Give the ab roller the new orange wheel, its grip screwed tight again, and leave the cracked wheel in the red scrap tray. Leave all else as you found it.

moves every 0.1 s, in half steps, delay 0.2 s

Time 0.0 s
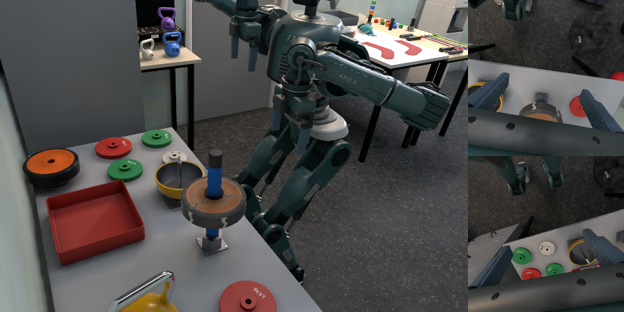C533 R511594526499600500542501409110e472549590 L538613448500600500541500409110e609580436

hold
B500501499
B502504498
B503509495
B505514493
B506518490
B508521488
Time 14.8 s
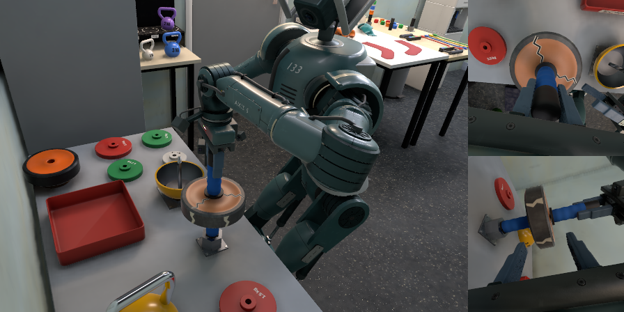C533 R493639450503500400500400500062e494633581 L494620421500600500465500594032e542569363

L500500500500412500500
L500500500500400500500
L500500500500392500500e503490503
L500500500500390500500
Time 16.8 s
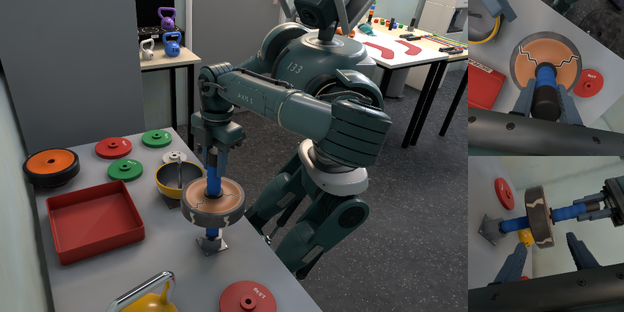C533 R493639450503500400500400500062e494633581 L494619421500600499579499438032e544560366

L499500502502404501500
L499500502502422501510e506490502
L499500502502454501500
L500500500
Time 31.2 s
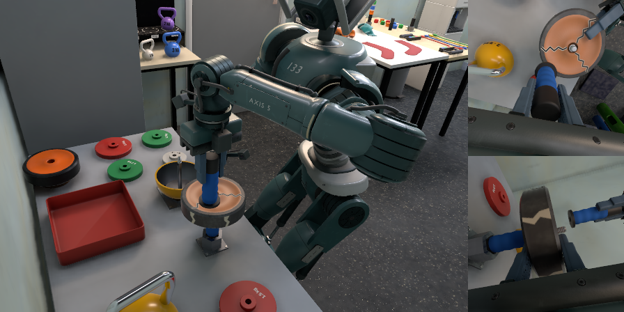C533 R495641429503499400500400501040e494643560 L492610400500600501580500560032e556563362

R500428500e495496493 L494502437497478500500
R503422500e494494489 L495500456499480502500
R497422500e489490488 L498500477499486502500
R487428502500502500500e484486488
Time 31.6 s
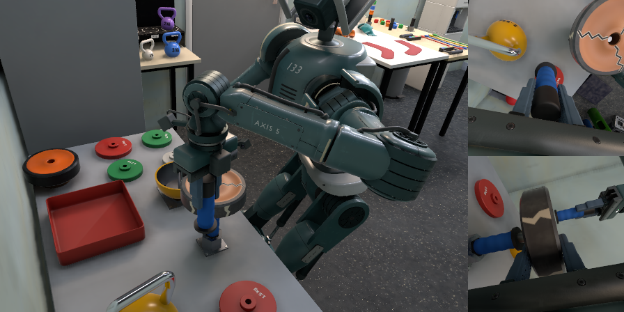C533 R495631429502501400500400499040e494642560 L491611384500600500569500573032e561569360

R460442510507506498500e476476498
R429458518511512496500e471466509
R405476524514518496500e467456519
R393492526517520496500e469454521
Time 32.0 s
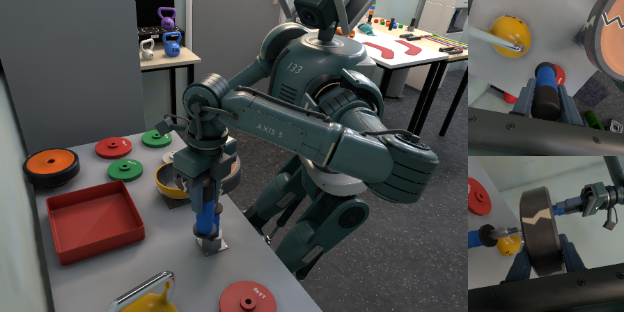C533 R489617430499505400499400495040e490639558 L491611382500600500565500576032e562570360

R389504528518520494500e473458519
R389516528518522494500e480464514
R391530528520524496500e485472508
R394544525522524496500
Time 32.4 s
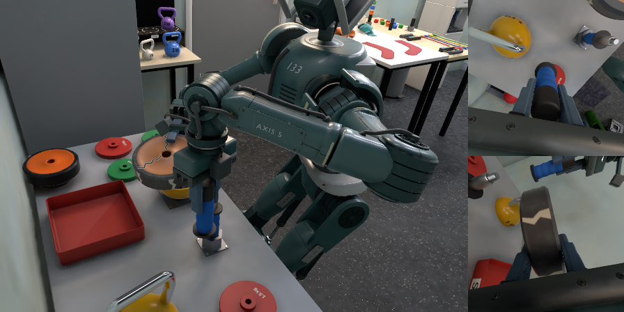C533 R466617436485520403493402481040e483628561 L491611382500600500565500576032e562570360

R401558523524524494500
R407564523521524494500
R409564522521524494500
R415562522521522494500
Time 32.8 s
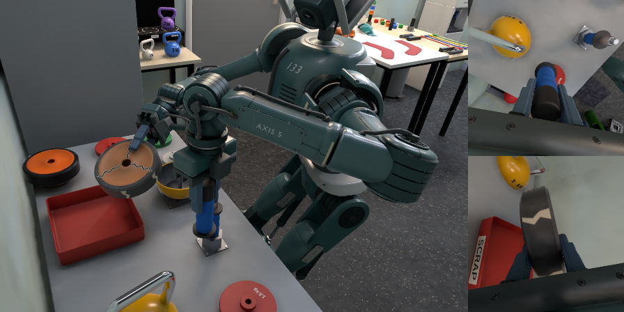C533 R443628441469538413484407466040e480623562 L491611382500600500565500576032e562570360

R432550518517518496500
R453536512511514499500
R476516506
R495504503502502501500
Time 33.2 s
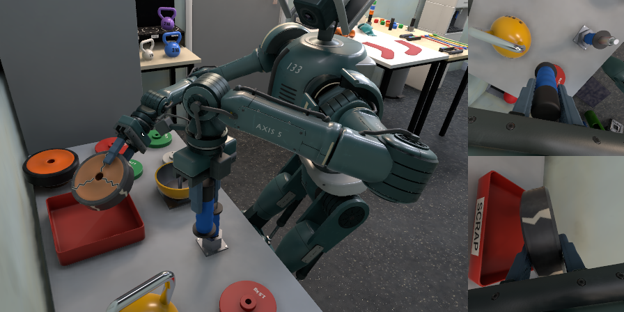C533 R426641445459551425474414456040e478622557 L491611382500600500565500576032e562570360

R502498501500500500500
hold
hold
R495514490
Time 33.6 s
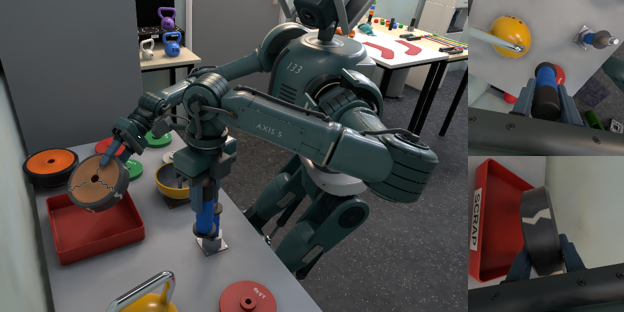C533 R424642446457553426473415455040e478621556 L491611382500600500565500576032e562570360

R490528484
R489538480499500502500
R487536478
R487538478
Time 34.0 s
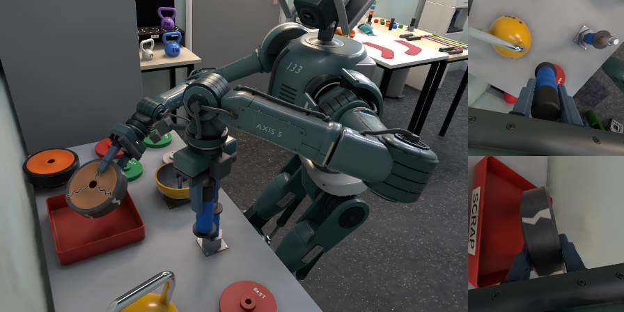C533 R423647443457553426473415455040e478622553 L491611382500600500565500576032e562570360

R487536478497500500500
R489534482
R490530487499500502540
R495516490499500502540
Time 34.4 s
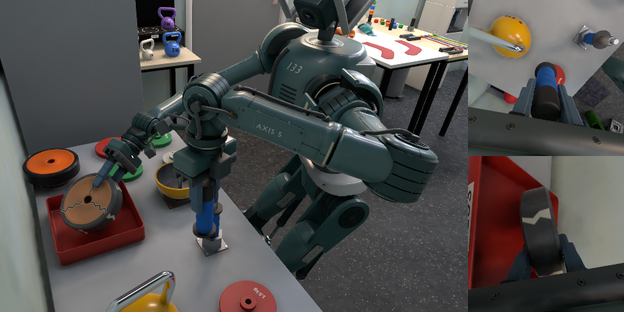C533 R420655438457552426474415455040e479624547 L491611382500600500565500576032e562570360

R500504497500500500540
R500500500500500500539
hold
hold
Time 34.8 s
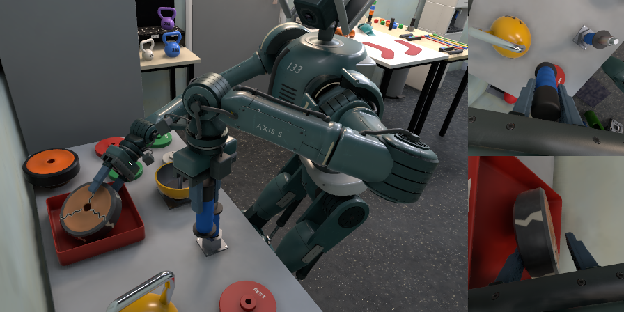C533 R419658437457552426474414455065e480625544 L491611382500600500565500576032e562570360

hold
hold
hold
hold
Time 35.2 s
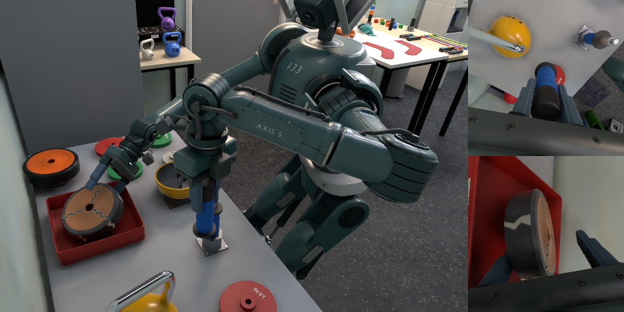C533 R419658437457551426474414456090e480625544 L491611382500600500565500576032e562570360

R511486520
R524472539
R528464550
R527464552
R507462556
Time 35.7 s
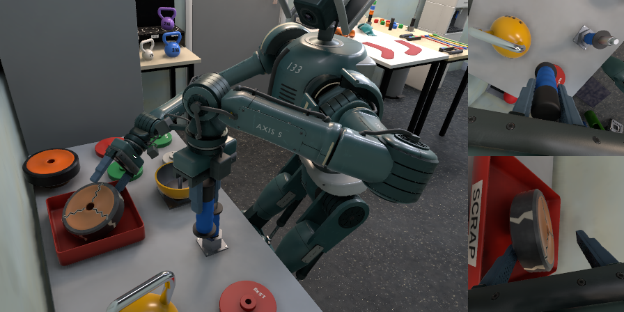C533 R422654442457551426474414456090e480626549 L491611382500600500565500576032e562570360

R482460561500500500497
R454464569499502502500
R438474576497506503494
R438484587492512506500
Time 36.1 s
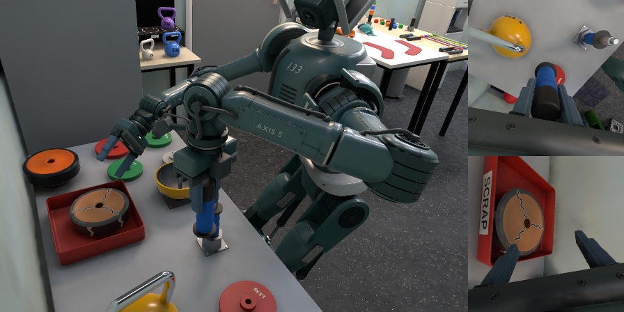C533 R421646455457551426474414456087e480623562 L491611382500600500565500576032e562570360

R448490597489518509492
R455498604488520511500
R458500604485520511493
R458504604485522511500
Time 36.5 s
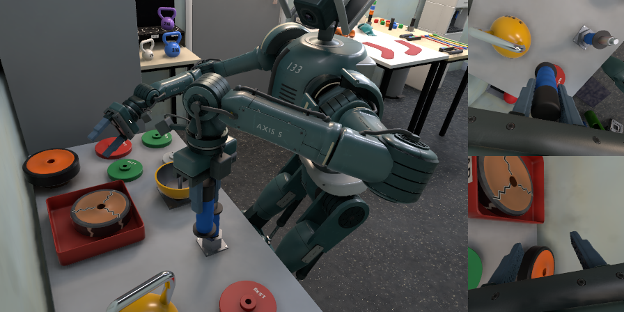C533 R409643475447544428475410464073e482620574 L491611382500600500565500576032e562570360

R458508601487522512496
R459532584489518509500
R461556561491514508500
R471564531
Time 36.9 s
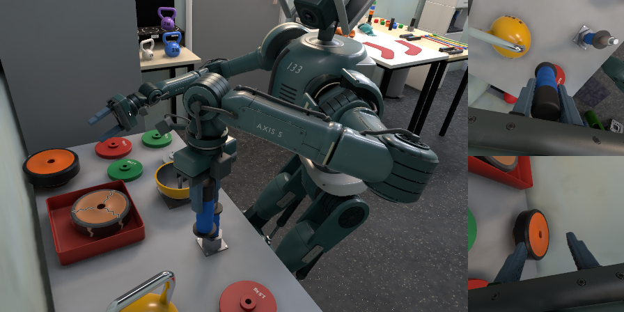C533 R399645497433532433478405477062e490624586 L491611382500600500565500576032e562570360

R483552507499504502500
R493528499
R498510499
hold
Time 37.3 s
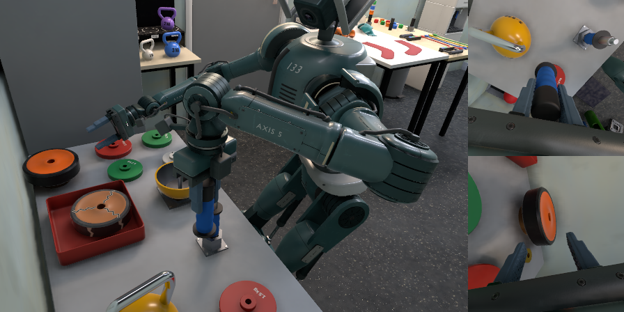C533 R394657502428528436479404481062e491626585 L491611382500600500565500576032e562570360

hold
R486514485
R474530472
R465538464
R462540465498500499500
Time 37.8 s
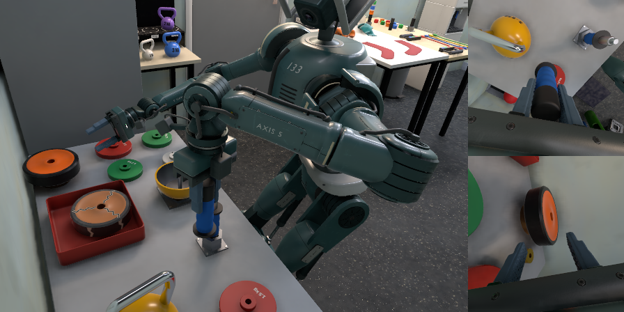C533 R393658501428528436479404481062e490626583 L491610382499600500565500576032e562570360

R461532469
R463522473
R468516473
R473510474
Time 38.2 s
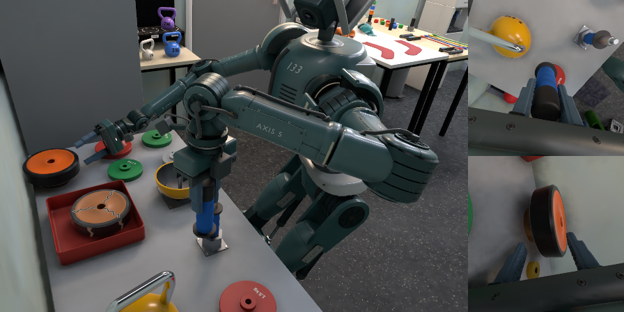C533 R385666493429528435479404482062e479618570 L491611382500600500565500576032e562570360

R473508477
R476506479
R485504487
hold
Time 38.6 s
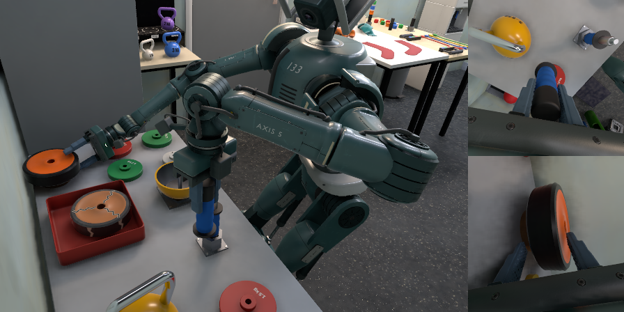C533 R379669488429528435479404482062e475615555 L491611382500600500565500576032e562570360

R500500500
R500500500499500502460
R500500500500500503460
R500500500502500501460
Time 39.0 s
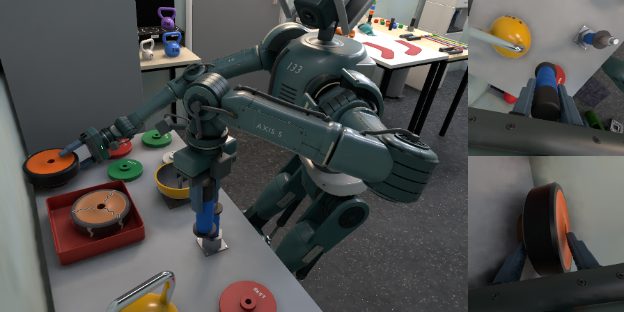C533 R377669486429528435479404482062e475615550 L491611382500600500565500576032e562570360

R502506501501500498460
R502508501501500498490
R502508501503500497490
R502506501501500496490
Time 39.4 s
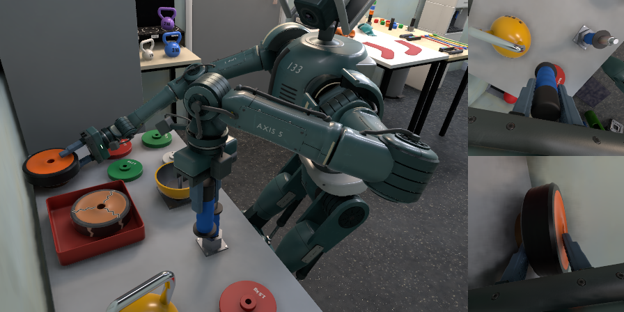C533 R377668486428526435481403482049e475616550 L491610382499600500565500576032e562570360

hold
hold
hold
hold
R500482500
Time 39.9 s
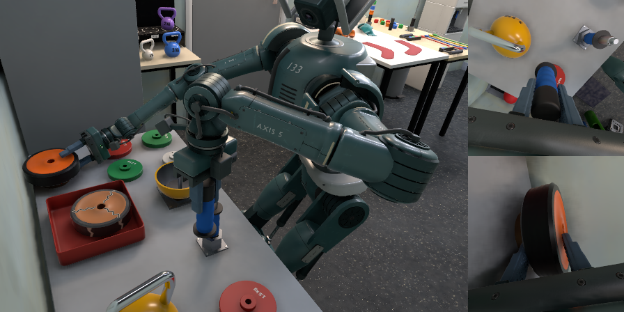C533 R377668486429525435481403483049e475616550 L491611382500600500565500576032e562570360

R503456497
R511436494501498498490
R520428486500494500460
R542422476496488502490
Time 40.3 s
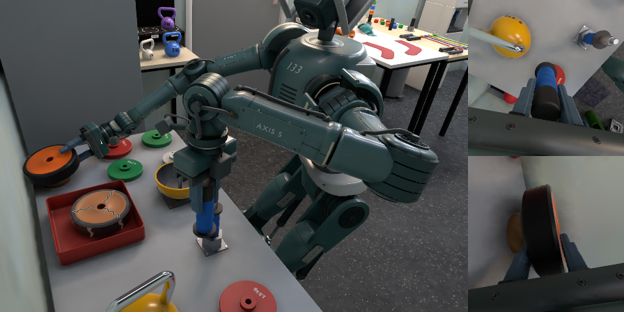C533 R377662486429527435480404482040e474613555 L491611382500600500565500576032e562570360

R564416465493484505490
R578418462493480505490
R581420461492480506490
R583424458490480505500
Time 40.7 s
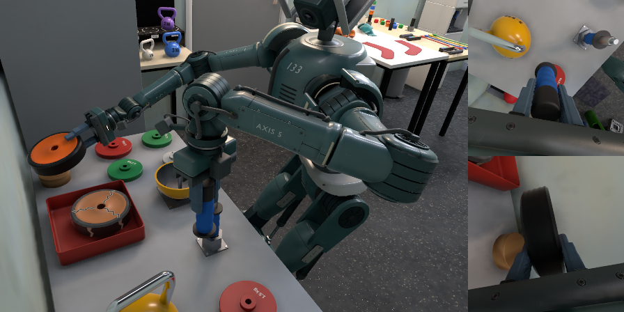C533 R388646480435525428483403482040e476610568 L491611382500600500565500576032e562570360

R585430460490478505500
R588434457490478505500
R592440455490480505500e513514516
R596450453490480505500e513524509
